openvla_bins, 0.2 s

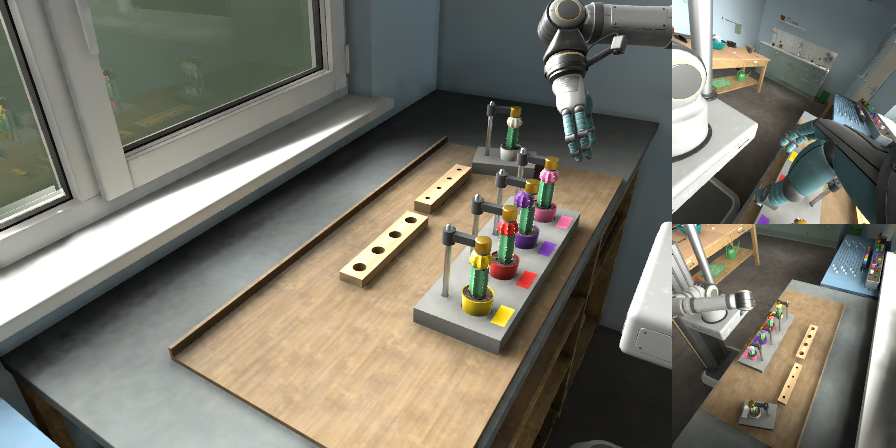R 401 -125 876, 38 89 25, -52 43 -74, 61, tips 12 2 105, 20 76 105, 6 76 106. Base. Camera 615, -5 -86 -52

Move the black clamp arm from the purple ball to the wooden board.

113 125 140 138 122 141 131 128 132 128 128 124 128 128 123 128 128 128 128
